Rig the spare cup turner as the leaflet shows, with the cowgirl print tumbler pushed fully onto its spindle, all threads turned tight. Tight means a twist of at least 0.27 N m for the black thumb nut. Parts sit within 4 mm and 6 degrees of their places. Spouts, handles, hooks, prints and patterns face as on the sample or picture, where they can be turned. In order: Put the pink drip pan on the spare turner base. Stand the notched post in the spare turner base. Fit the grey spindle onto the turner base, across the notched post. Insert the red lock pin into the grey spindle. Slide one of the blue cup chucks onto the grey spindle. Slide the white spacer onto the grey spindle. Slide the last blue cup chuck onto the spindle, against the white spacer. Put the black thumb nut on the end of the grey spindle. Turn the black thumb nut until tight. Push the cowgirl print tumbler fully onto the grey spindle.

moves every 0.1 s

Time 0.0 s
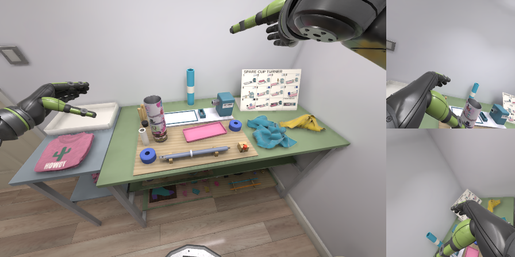C542 R534512350454533582587498550096t515488623i521606624m504606625r487607622l472604602e602528286 L419555343570542558545536418096t515512623i521394624m504394625r487393622l472396602e376596242 E504542

R501499499 L501499499
hold
Ri501500500r500489501l500498501
Ri502500500m501500500r500458494l502476507
Rm502500500r502436467l506446496
Rm502500500r503448447l507438468
Ri501500500r502476454l504461454
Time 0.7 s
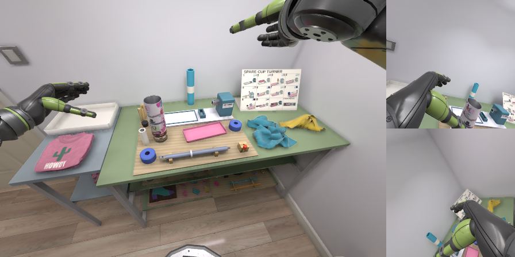C542 R533512350454533582587498550096t515488623i523606624m506606625r489544592l477551599e602528286 L419555343570542557545536418096t515512623i521394624m504394625r487393622l472396602e376596242 E504542

Rr501496475l502487462
Rr500500493l500501484
Rt500501500i500499500m500499500r500500496l501500495
R503499498499498499500t500512501i500485501m500488500l501500497
R506498497497496496500i500485501r500500499
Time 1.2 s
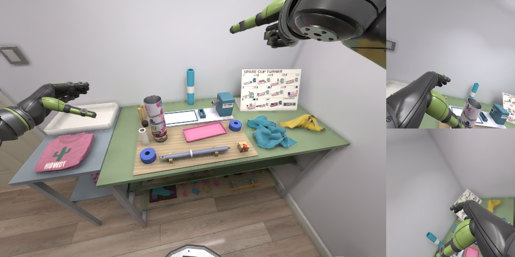C542 R534512349453534582586497551096t515491624i524601625m506604625r490540566l479539561e602528286 L419555343570542557545536418096t515512623i521394624m504394625r487393622l472396602e376596242 E504542

R510503496494493493500t500514501i500487500m500488500l500500499
R513512495492491491500t500512500i500489500m500488500
R514523496491490490500t500513500i500488500m500488500
R514530497490489490500t500513500i500488500m500488500
R514534497490489489500t500512500i500489500m500488500
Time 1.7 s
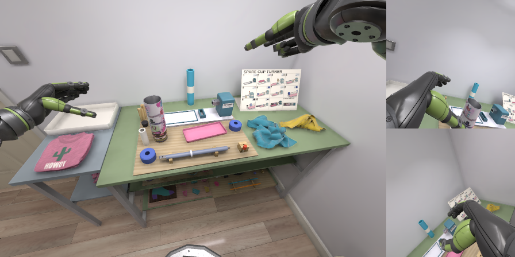C542 R539521347448553567576493565055t515512624i524579625m506583625r490540566l479539560e610533280 L419555343570542557545536418096t515512623i521394624m504394625r487393622l472396602e376596243 E504542

R514536498491489489500t500510500i500495500m500489500e518515484
R513539499492489489500t500502500i500496500m500495500e517515484
R513541499492489489500t500502500m500497500
R513542500492489489500t500501500i500497500m500498500
R512545501492489488500t501510498i500494499m500494498r500501498l500501498
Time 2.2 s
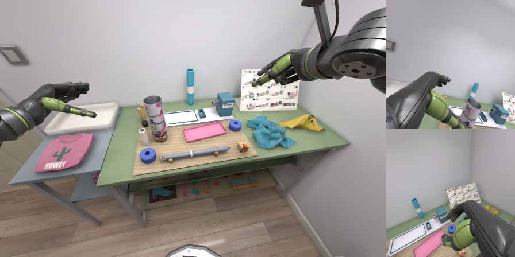C542 R546544346450574546559490580038t515519624i524572625m506573625r490540566l479539560e619542272 L419555343570542557545536418096t515512623i521394624m504394625r487393622l472396602e376596242 E504542

R511546502492489488500t500504499i500498499m500498499r500500499l501500500
R511546503492489488500t500499500i500502500m500501500r500500501
R511548504492489488500t499496501r500500501l500500501e505510493
R510549504493489487500
R509548504494490487500
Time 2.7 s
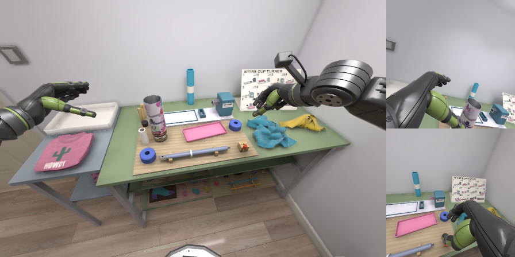C542 R552570347462589524538492592036t515521624i524572625m506572625r490540566l478539560e622549269 L419554343570542557545536418096t515512623i521394624m504394625r487393622l472396602e376596243 E504542

R507549505494490487500
R506550506494490486500
R506549506494490486500
R505547506494491487500e494508510
R503543506494491487500
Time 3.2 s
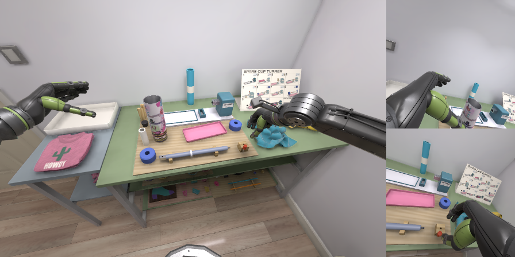C542 R555595350480598509520496598036t515521624i524573625m506572625r490540566l478539560e620556273 L419554343570542557545536418096t515512623i521394624m504394625r487393622l472396602e376596243 E504542

R502534505496493489500
R501525503497495492500
R500514501498497496500
hold
hold
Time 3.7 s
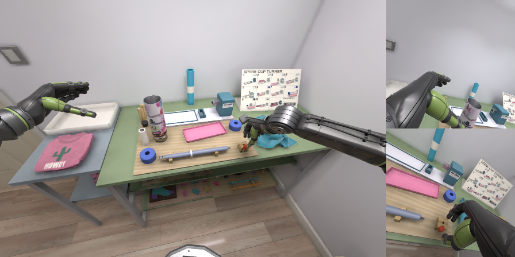C542 R556610351494600500509500600036t515521624i524573625m506572625r490540566l478539560e617559277 L419555343570542557545536418096t515512623i521394624m504394625r487393622l472396602e376596242 E504542

R501498499
hold
hold
R501498499
hold
R501498499
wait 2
